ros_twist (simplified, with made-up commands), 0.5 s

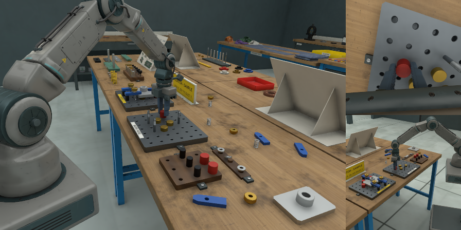R 641 162 49, 0 0 -100, -1 -100 0, 28. Base. Camera -43 -583 460, 65 65 -39, 72 -70 3

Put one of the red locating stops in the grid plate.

twist: {linear: {x: -0.001, y: 0.000, z: -0.008}, angular: {x: 0.00, y: 0.00, z: 0.00}}
gripper: {position: 0.000}
cmd_vel: {linear: {x: 0.000, y: 0.000}, angular: {z: 0.000}}
